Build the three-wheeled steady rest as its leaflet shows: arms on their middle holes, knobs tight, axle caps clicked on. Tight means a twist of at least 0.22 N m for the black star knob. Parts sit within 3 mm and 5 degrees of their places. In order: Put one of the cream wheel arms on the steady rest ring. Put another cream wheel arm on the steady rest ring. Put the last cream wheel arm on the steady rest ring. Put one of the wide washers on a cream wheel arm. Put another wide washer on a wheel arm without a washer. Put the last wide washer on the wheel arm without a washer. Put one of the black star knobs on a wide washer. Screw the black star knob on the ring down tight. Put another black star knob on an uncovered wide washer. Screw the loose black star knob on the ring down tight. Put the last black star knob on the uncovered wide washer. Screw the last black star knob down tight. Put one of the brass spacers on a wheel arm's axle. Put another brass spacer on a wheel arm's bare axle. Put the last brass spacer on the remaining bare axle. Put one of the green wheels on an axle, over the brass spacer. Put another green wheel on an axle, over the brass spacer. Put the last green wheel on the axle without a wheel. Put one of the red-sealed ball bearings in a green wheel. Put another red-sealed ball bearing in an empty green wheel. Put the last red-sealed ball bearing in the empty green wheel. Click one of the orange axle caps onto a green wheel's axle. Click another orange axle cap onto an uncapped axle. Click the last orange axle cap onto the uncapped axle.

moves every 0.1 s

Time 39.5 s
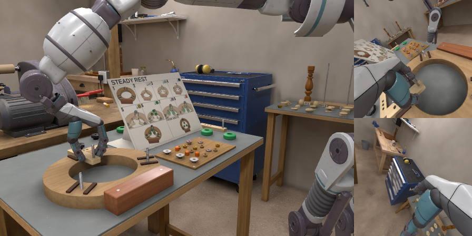C514 R633452628500600500496500600119t521486652i530630654m506630655e736448606 L431580450507600496419503441027t522470653i533419654m509425654e480454471

L500502501e499503506
Le500502504
Lt500478494
hold
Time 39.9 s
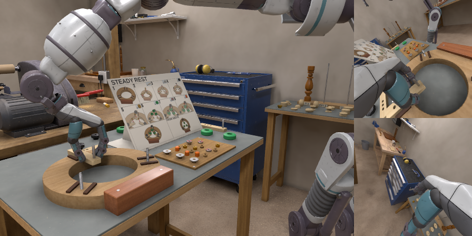C514 R633452628500600500496500600119t521486652i530630654m506630655e736448606 L431580451506600496419503441027t522470653i533419654m509425654e480455472

L500501500
hold
hold
Lt500483496i500506498m499510496
Lt500494499i500502499m500504499
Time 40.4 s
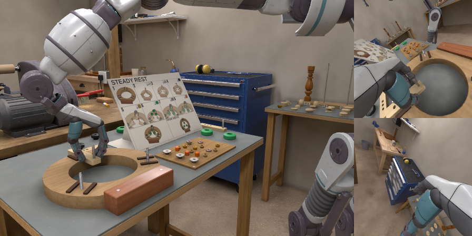C514 R633452628500600500496500600119t521486652i530630654m506630655e736448606 L431580451506600496419503441028t522470653i533419654m509425654e480455472

Lt500501500i500499500m500499500
hold
Li500499500m500499500
Lt500501500i500499500m500499500
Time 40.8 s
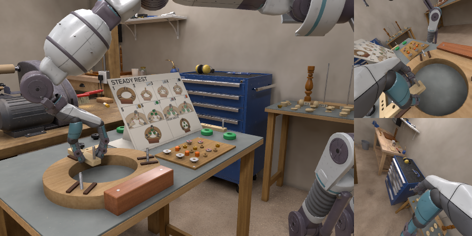C514 R633452628500600500496500600119t521486652i530630654m506630655e736448606 L431580451507600496419503441031t522472653i533417654m509423654e480455472

Lt500503500i500497500m500497500
Lt499506500i500493501m500491500
Li500493500m500487500
Lt500502500i500496500m500490500
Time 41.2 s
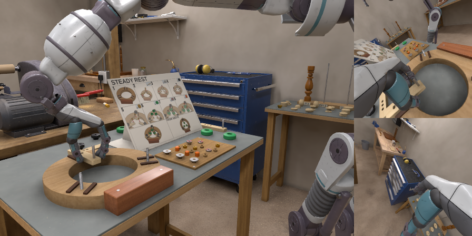C514 R633452628500600500496500600119t521486652i530630654m506630655e736448606 L431580451507600496419503441045t521477653i533410655m509413654e480455473

Lt500499500
Lt500497500
hold
L500497500
L500492500
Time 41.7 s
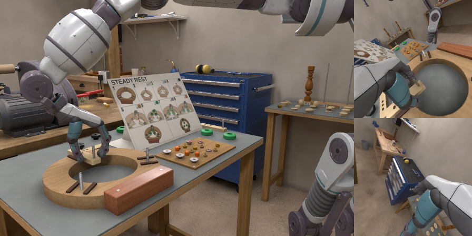C514 R632452628500600500496500600119t521486652i530630654m506630655e736448606 L431580451507600496419503441044t522474653i533410654m509410654e480455472

L500487500
L500482500t500501500i500499500m500499500
L500475500500501500500
L502469501500504500500m500499500
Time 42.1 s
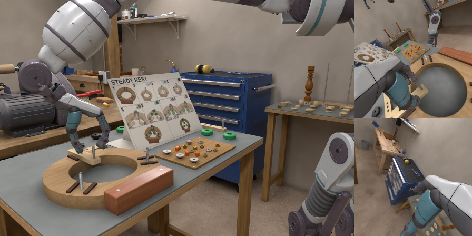C514 R632452628500600500496500600119t521486652i530630654m506630655e736448606 L431573451506600496419503442045t521475653i533409654m509409654e481447470

L505468505500509500500
L510469509500513499500
L515475514500516499500
L519481518500518499500
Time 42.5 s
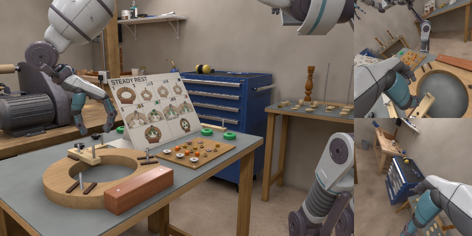C514 R633452628500600500496500600119t521486652i530630654m506630655e736448606 L436559455505600495408503460046t521475653i533409654m509409654e484432469

L522487521500519499500
L523490522499519500500
L524493523500519500500
L525495524500519499500
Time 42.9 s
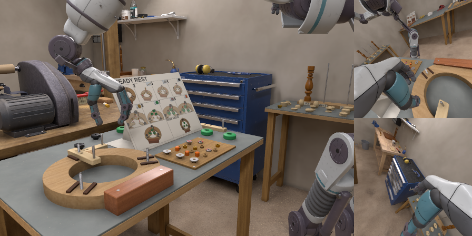C514 R633452628500600500496500600119t521486652i530630654m506630655e736448606 L445555463503600493401502484046t521475653i533409654m509409654e488419471

L526497524500519499500e508480505
L526498524500519500500
L526499524501518500500
L527500524500518499500
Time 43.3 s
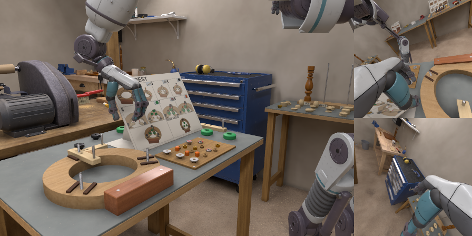C514 R633452628500600500496500600119t521486652i530630654m506630655e736448606 L456555473501600494401502512046t521475653i533409654m509409654e491410474

L527500524500518499500
L526501525500519499500
L526501525501519500500
L527502524500519500500
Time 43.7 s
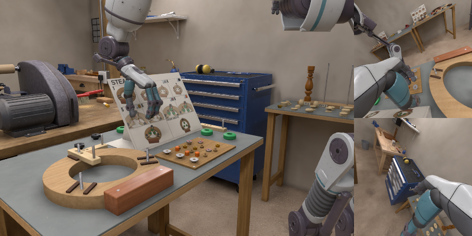C514 R632452628500600500496500600119t521486652i530630654m506630655e736448606 L469555484499600494409502542046t521475653i533409654m509409654e494405479

L527501524500518500500
L526501524500518499500
L526502525501519499500
L526503525501519499500
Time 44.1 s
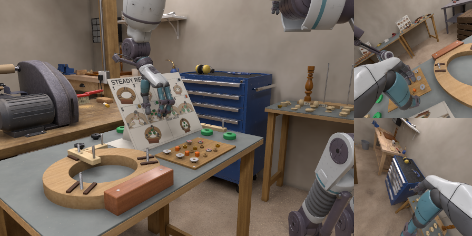C514 R633452628500600500496500600119t521486652i530630654m506630655e736448606 L480556494498600495424502565046t521475653i533409654m509409654e495401485

L527502525500518500500e501497512
L526502525500518500500e501498513
L526502525500519500500e500500514
L527503525500519499500e500501517
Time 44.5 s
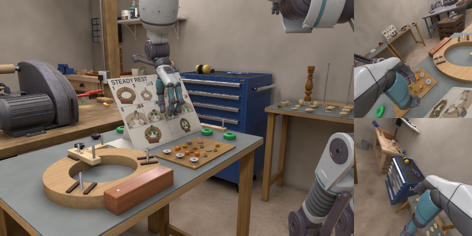C514 R633452628500600500496500600119t521486652i530630654m506630655e736448606 L490557504497600496442502582046t521475653i533409654m509409654e496401491

L527502526501518499500
L526503525501518499500
L526503526501519500500
L527503526500519500500
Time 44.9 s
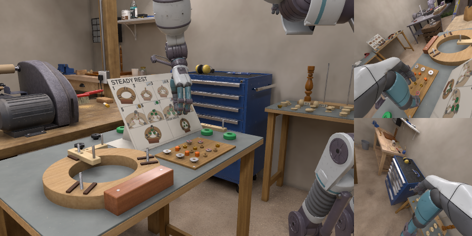C514 R633452628500600500496500600119t521486652i530630654m506630655e736448606 L502558516497600498470501596046t521475653i533409654m509409654e496402498

L527503526500518499500
L526503527501518499500
L527503527501519500500
L527503527500519500500
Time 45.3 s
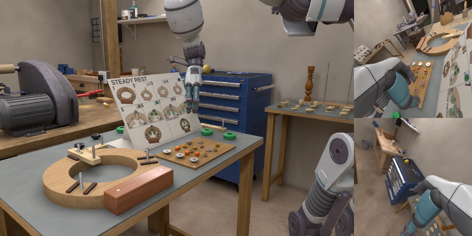C514 R632452628500600500496500600119t521486652i530630654m506630655e736448606 L514559527497600499498501600046t521475653i533409654m509409654e494407507

L527504528500518499500
L527504529501518499500
L527504529501519499500
L528504529501519499500
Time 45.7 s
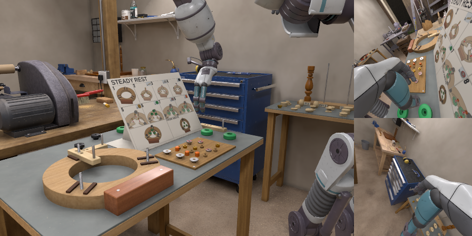C514 R632452628500600500496500600119t521486652i530630654m506630655e736448606 L525560539498600499525501597046t521475653i533409654m509409654e492416517

L528505530501519499500
L528506531500519499500e512510546
L528509531500519499500e519506553
L527512531501518499500
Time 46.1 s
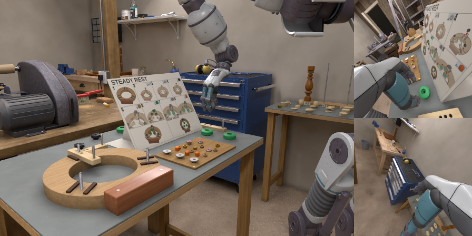C514 R632452628500600501496500600119t521486652i530630654m506630655e736448606 L537564552498600499551501586046t521475653i533409654m509409654e497421536

L525516528501517499500
L521520524500514499500
L515522518501508499500
L510522511501503498500
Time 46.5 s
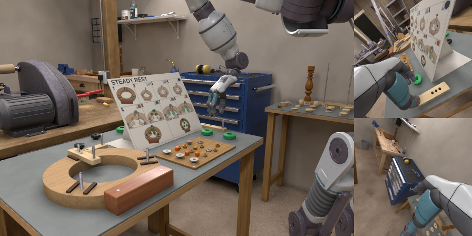C514 R633452628500600500496500600119t521486652i530630654m506630655e736448606 L545571560499600499564501577046t521475653i533409654m509409654e508427556

L504518505
L501513502
L500507500
L500504500
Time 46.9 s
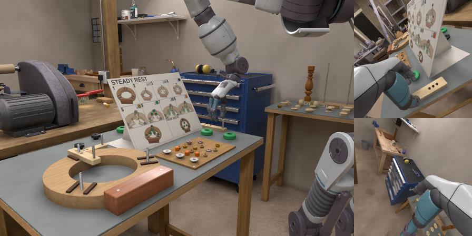C514 R632452628500600500496500600119t521486652i530630654m506630655e736448606 L547577562500600500565500576046t521475653i533409654m509409654e509431560

hold
hold
hold
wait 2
L499501501500501500500
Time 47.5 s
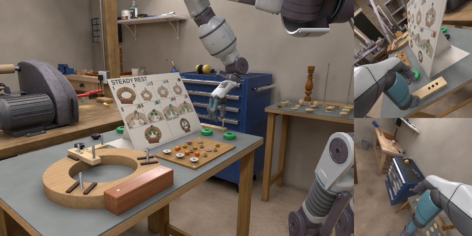C514 R633452628500600500496500600119t521486652i530630654m506630655e736448606 L547577562500600500565500576046t521475653i533409654m509409654e509431560

L498503503
L498504503
L499505502
L499508501
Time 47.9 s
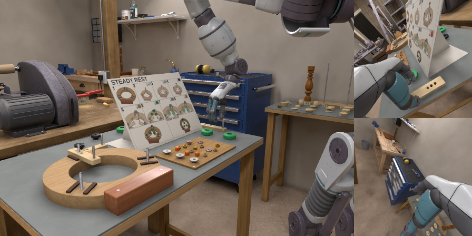C514 R633452628500600500496500600119t521486652i530630654m506630655e736448606 L546579563500600500565500576046t521475653i533409654m509409654e509432561

L499510501
L499512501
L500514500
L500514500
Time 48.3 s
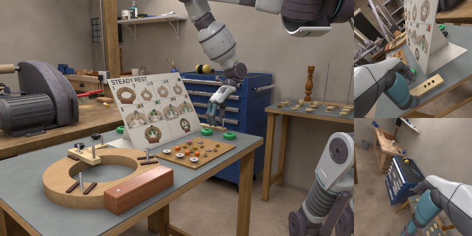C514 R633452628500600500496500600119t521486652i530630654m506630655e736448606 L546584563500600500565500576046t521475653i533409654m509409654e510436564

L500513500
L500510501
L500507500
L500504500
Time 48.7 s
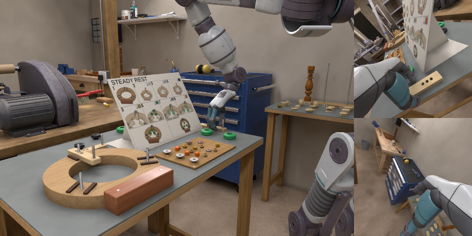C514 R633452628500600500496500600119t521486652i530630654m506630655e736448606 L546588563500600500565500576046t521475653i533409654m509409654e511439566

hold
hold
Lt500498500i500501500m500502500
Lt500495500i500504500m500505500
L500501500t500495500
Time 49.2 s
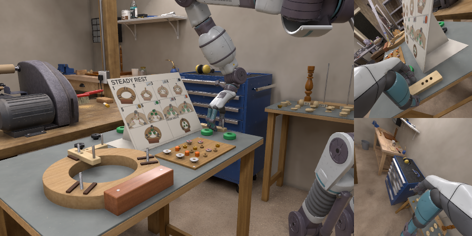C514 R633452628500600500496500600119t521486652i530630654m506630655e736448606 L546589563500600500565500576042t522474653i533410654m509411654e511440566

Lt500495500i500504500m500505500
Lt500496500i500504500m500505500
Lt500496500i500504500m500505500
Lt500496500i500504500m500505500
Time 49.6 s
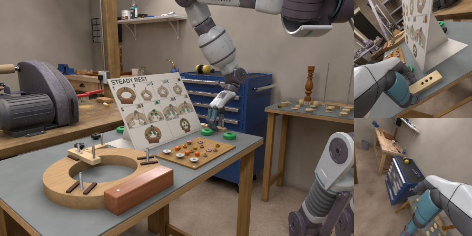C514 R633452628500600500496500600119t521486652i530630654m506630655e736448606 L546589563500600500565500576031t522468653i533416654m509417654e512440566

Lt500501500i500504500m500502500
Lt500501500i500504500m500499500
Lt500499500i501500500m500501500
Lt500489498i500502499m500505498
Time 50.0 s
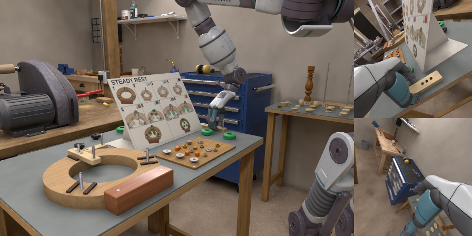C514 R633452628500600500496500600119t521486652i530630654m506630655e736448606 L546589563500600500565500576030t522469654i534418655m509418655e512440566

Lt501480495i499506498m499509497
Lt502475493i498511497m499512496
Lm499512496
hold
Li499511497
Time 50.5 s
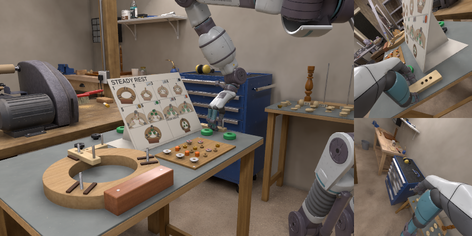C514 R633452628500600500496500600119t521486652i530630654m506630655e736448606 L546589563500600500565500576026t522466653i534419654m509419655e512440566

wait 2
L500498500
L500496500
L500494500
L500492500
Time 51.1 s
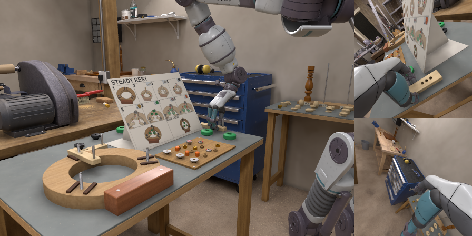C514 R633452628500600500496500600119t521486652i530630654m506630655e736448606 L546588563500600500565500576026t522466653i534419654m509419655e511439566

L500488500
L499485499
L495483492500498501500
L491483483500495501500
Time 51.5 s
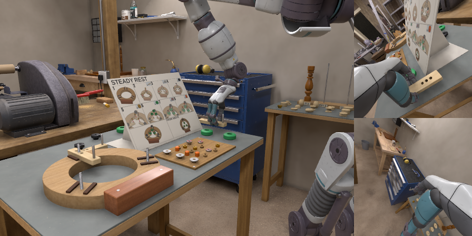C514 R633452628500600500496500600119t521486652i530630654m506630655e736448606 L545582562500600500565500576026t522466653i534419654m509419655e509434562

L485485473500490500500
L480487466500487500500
L475488460499484500500
L473489457499483500500e471493440
